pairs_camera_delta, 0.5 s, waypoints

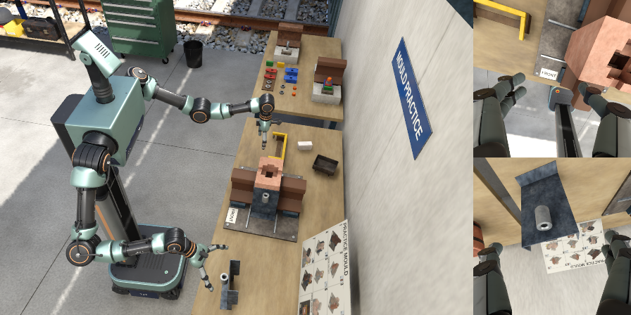R -73 434 1286, 64 58 51, 28 -78 56, 126, tips 0 -84 140, 12 83 141, -12 83 141. L 135 -91 1680, -3 68 73, 2 73 -68, 80, tips 0 49 146, 12 -48 147, -12 -48 147. Base. Camera 1469, 2 -68 -73

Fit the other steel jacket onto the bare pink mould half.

R: position x=-5 y=+15 z=-1 rotation rx=-9.2 ry=+0.5 rz=-15.4 thumb thumb_x=+0 thumb_y=+0 thumb_z=+0 index index_x=+0 index_y=+0 index_z=+0 middle middle_x=+0 middle_y=+0 middle_z=+0 | L: position x=+0 y=+0 z=+0 rotation rx=+0.0 ry=+0.0 rz=+0.0 grip=+1 thumb thumb_x=+0 thumb_y=+0 thumb_z=+0 index index_x=+0 index_y=+0 index_z=+0 middle middle_x=+0 middle_y=+0 middle_z=+0 | base forward=+0 left=+0 turn_left=+0.0
